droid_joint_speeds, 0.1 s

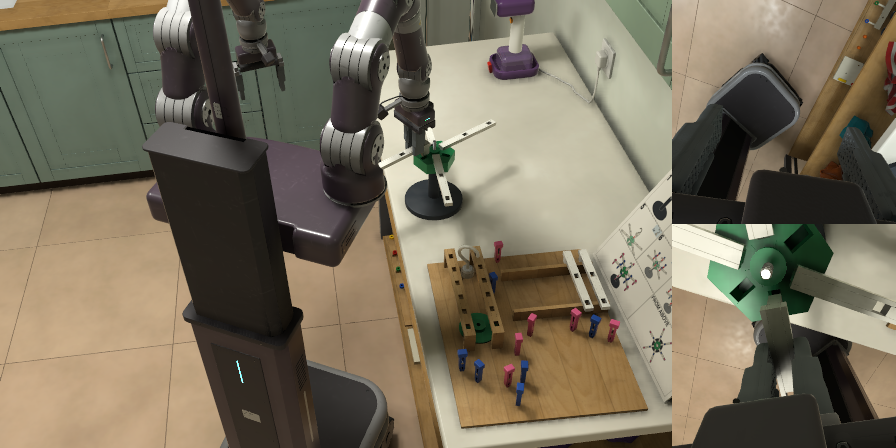R joints 2 20 30 110 0 20 30, 385 -201 209, 0 0 -100, -53 -85 0, 17. L joints 5 18 20 108 0 33 35, 412 220 273, 0 0 -100, 64 -77 0, 94. Torso joints 828. Base. Camera -1031 -707 1363, 65 34 -68, 40 -91 -7

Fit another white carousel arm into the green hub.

[-0.03, 0.03, 0.02, -0.01, 0.00, -0.04, 0.03, 1.00, 0.00, -0.01, 0.00, 0.01, 0.00, 0.00, 0.00, 0.00, 0.000, 0.000, 0.000, 0.00]
